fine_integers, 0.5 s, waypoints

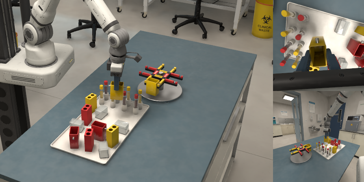R 516 -207 178, -2 -1 -100, 15 -99 0, 35. Base. Camera 921 -1674 1093, -18 83 -53, 97 23 3
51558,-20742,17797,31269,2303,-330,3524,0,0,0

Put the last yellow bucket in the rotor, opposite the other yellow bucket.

60078,-2541,20748,31421,-895,-750,23,-13,0,-2
